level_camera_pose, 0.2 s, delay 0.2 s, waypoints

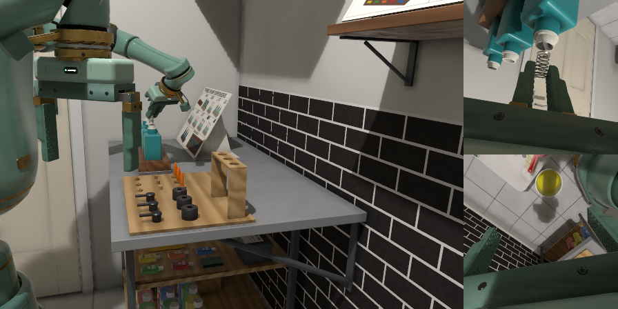R -178 118 460, -1 100 0, -96 0 29, 110. L -269 172 1275, -52 72 46, -67 0 -75, 16. Base. Camera 375, 1 23 97, 100 -3 0
R455530365499600500404500529110 L433543569448572546433500425016 B500500500

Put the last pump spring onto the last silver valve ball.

R455530365499600499404499529110 L433545569448572546434500425000
